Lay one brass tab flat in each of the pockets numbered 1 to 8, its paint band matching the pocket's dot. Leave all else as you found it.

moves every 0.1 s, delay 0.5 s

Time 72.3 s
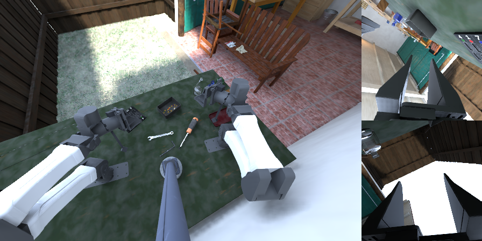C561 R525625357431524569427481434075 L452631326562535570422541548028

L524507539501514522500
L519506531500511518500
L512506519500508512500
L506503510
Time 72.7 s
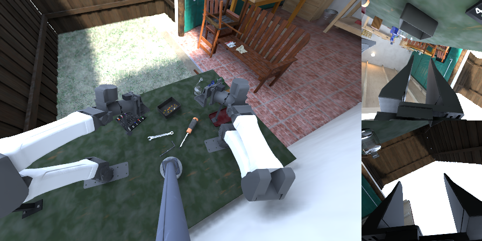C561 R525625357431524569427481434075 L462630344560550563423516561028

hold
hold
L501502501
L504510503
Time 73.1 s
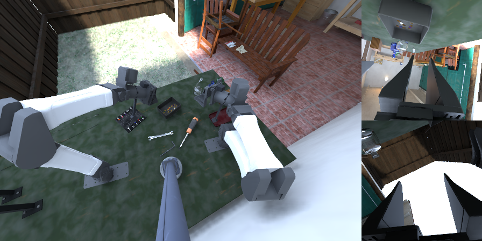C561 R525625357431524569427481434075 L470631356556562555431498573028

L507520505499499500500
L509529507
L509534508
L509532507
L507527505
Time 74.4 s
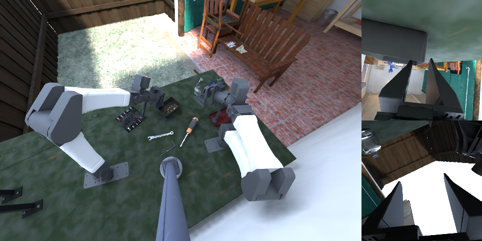C561 R525625357431524569427481434075 L475648362555563554432497573028

L501504498
hold
hold
hold
L500493500500500500500
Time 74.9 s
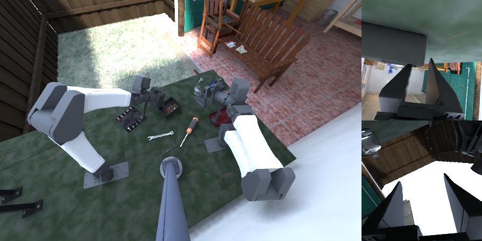C561 R525625357431524569427481434075 L475649362556563554432497573013

L500483498500498500500
L499477489500492500500
L496474480499484500500
L495476468497474500500
L495481460494467501500
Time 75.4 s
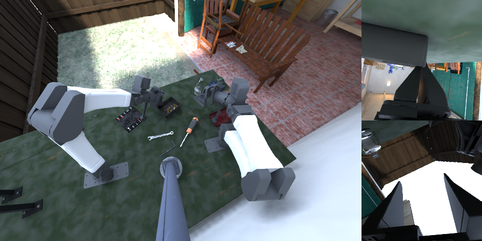C561 R525625357431524569427481434075 L475648362555563554432497573002

L496486457491463502500
L497488459488463502500
L500486463485463501500
L503483468484464499500
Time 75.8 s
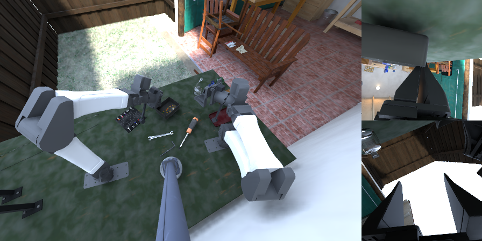C561 R525625357431524569427481434075 L473642354542568560419498559002

L506483472483464497500
L506485474482465495500
L504487479481465493500
L503488483481466491500
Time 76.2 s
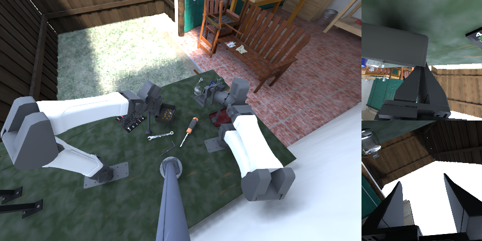C561 R525625357431524569427481434075 L471640337509580559401500515002

L501487488481466488500
L499486491482466485500
L496488493483467482500
L494492494484468481500
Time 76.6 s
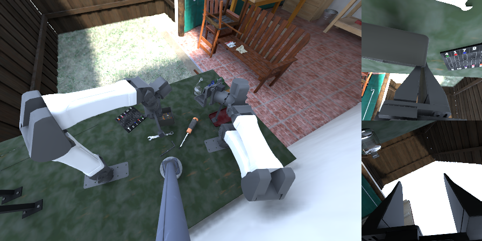C561 R525625357431524569427481434075 L472635326490593536405502468002

L491493494486469479500
L488494494487469477500
L485496494490470475500
L483499494492470474500
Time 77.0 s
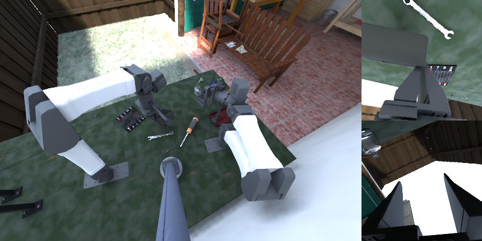C561 R525625357431524569427481434075 L471632321498600508428504430002

L481502492494471472500
L479504491497471472500
L479507490500473473500
L481508490502478474500
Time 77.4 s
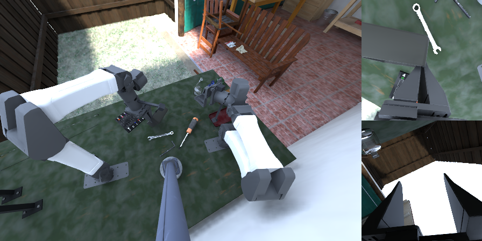C561 R525625357431524569427481434075 L466631319525597494463504407002

L486507492502488474500
L490505495503498474500
L497501498504504477500
L501499499504505480500
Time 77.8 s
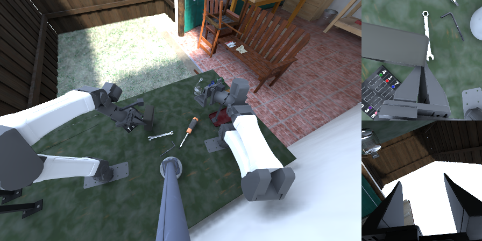C561 R525625357431524569427481434075 L458633316556582505503504400002

L504498500504505483500
L506499500503505484500
L508498501502506486500
L509497502502506487500
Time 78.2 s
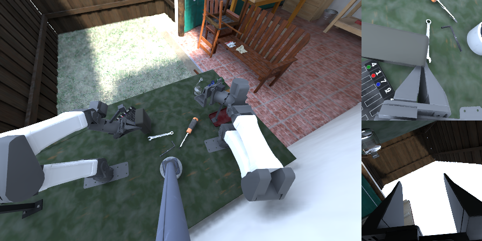C561 R525625357431524569427481434075 L453637313578562512513503401002

L510496503502505489500
L511496503502505490500
L512495503502505491500
L512495503501505492500
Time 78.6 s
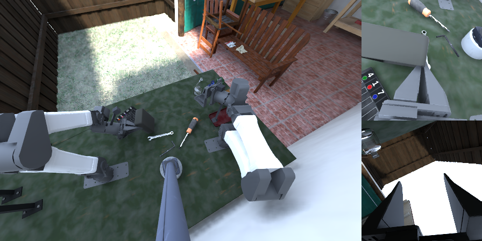C561 R525625357431524569427481434075 L455638313589546508507503400002

L512495502501504493500
L512494503501504494500
L510493503502503495500
L508493502501503495500
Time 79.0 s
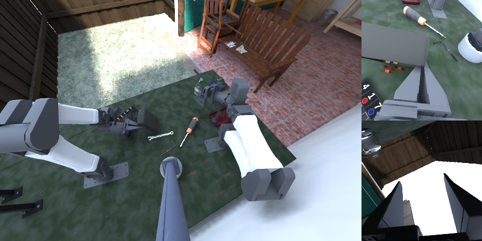C561 R525625357431524569427481434075 L459638314593536502501503400002

L505494501
hold
hold
hold
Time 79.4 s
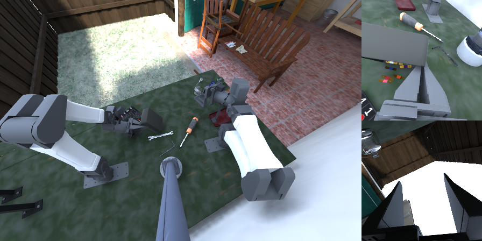C561 R525625357431524569427481434075 L463638314595532498497504400002

hold
L506489505503505505500
L511483509505511513500
L516481513507517521500
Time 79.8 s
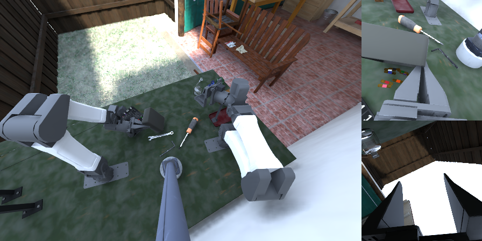C561 R525625357431524569427481434075 L464638314595531497495504400002

L519485514507520525500
L520489513508522527500
L521492512510523527500
L520493510513523526500
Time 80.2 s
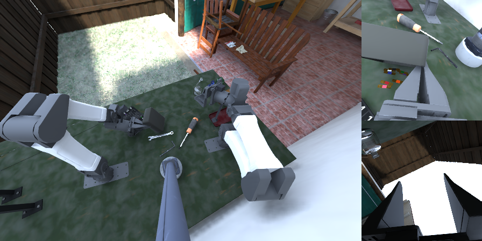C561 R525625357431524569427481434075 L466636316592539491489504401002

L519493508515523525500
L517493506517523524500
L515494505518524522500
L512496504520525521500
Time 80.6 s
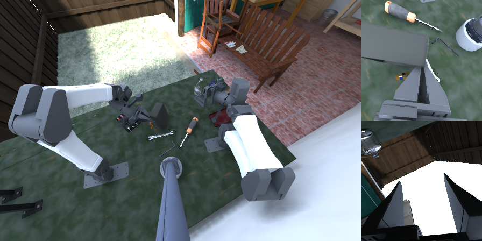C561 R525625357431524569427481434075 L472632320567570474460505409002

L510497505522525519500
L507497506524525516500
L504498508525526513500
L500502510525527512500
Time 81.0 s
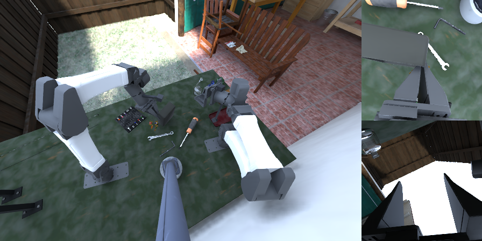C561 R525625357431524569427481434075 L478631323532592476433504426002

L498505511525527510500
L496505514526527508500
L494505517527528505500
L492506523526528502500
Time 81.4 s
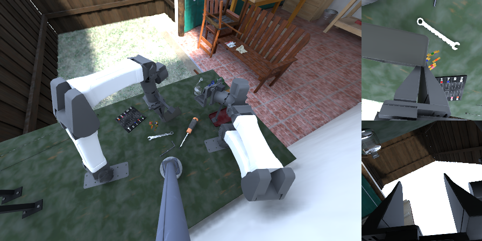C561 R525625357431524569427481434075 L481631325504600500412504454002

L491507528526528500500
L493508532525530498500
L494508535523531496500
L495509540521533494500
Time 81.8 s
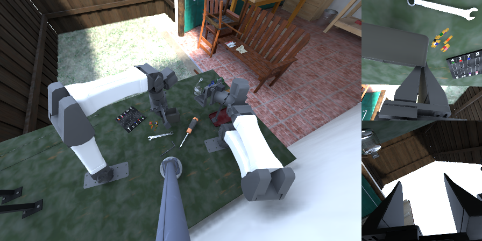C561 R525625357431524569427481434075 L479634330498594533401501489002

L497510543518533493500
L500509546515532493500
L503508545513530493500
L503513533508523495500
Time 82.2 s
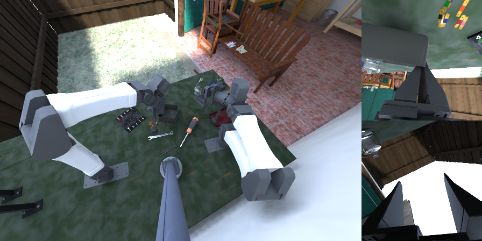C561 R525625357431524569427481434075 L475639341516580557404500527002

L502517517504513498500
L501514508
L502507505501502499500
hold
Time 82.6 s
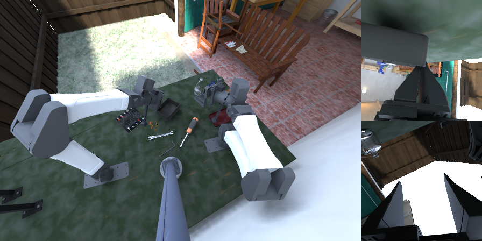C561 R525625357431524569427481434075 L474644358547566558424498564002

L500505500
hold
hold
L499505500500500500512
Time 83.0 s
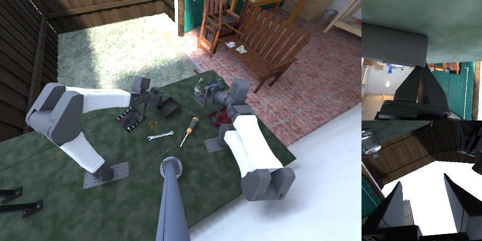C561 R525625357431524569427481434075 L475649362555563555431497573002

hold
L499505499
hold
hold
hold
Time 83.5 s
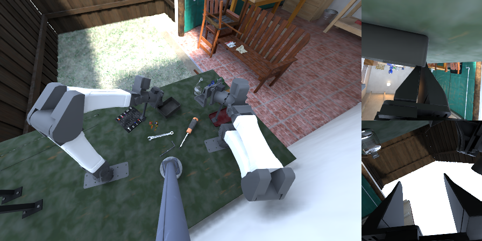C561 R525625357431524569427481434075 L475649362555563555431497573014

L496489497499499501497
L494475493498497502500
L491470483493492506500
L491476473488486510500
L491488466483483513500
L490497465480481514500
